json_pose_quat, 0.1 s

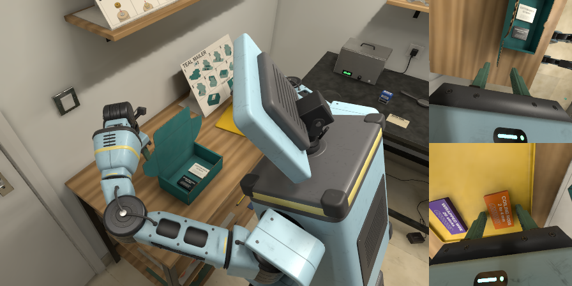R 606 -548 819, -1 0 -100, 97 23 -1, 63. L 593 146 1060, 0 -21 -98, -100 -1 0, 45. Base. Camera 1 549 1802, 40 -57 -72, -81 -58 1
{"right": {"position": [0.606, -0.548, 0.819], "rotation": [0.003, -0.620, -0.784, 0.004], "gripper": 0.063}, "left": {"position": [0.593, 0.146, 1.060], "rotation": [0.073, 0.707, -0.700, 0.075], "gripper": 0.045}, "base": [0.000, 0.000, 0.000]}

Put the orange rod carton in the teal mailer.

{"right": {"gripper": 0.060}, "left": {"position": [0.593, 0.146, 1.059]}}
